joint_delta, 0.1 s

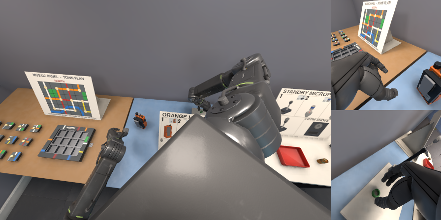R joints 35 77 -91 88 -122 71 -17, 234 -557 44, 0 0 -100, -69 -72 0, 35, tips 13 16 105, 20 63 105, 5 63 105, -8 34 55, -18 33 50. L joints 22 17 -66 106 -11 -69 104, 439 -63 142, 17 -52 -84, -94 -33 2, 26, tips 13 -13 104, 13 -66 105, 5 -36 62, -8 -34 55, -18 -33 50. Torso joints 881. Base. Head -45 57. Camera 101 -52 738, 38 -39 -84, -71 -70 0

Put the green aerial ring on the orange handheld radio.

R487468496459498480502501t500500500r500500500l500500500 L500500500500500500500499t500500500i500499500m500500499r500500500l501500499 B500500500 E501500
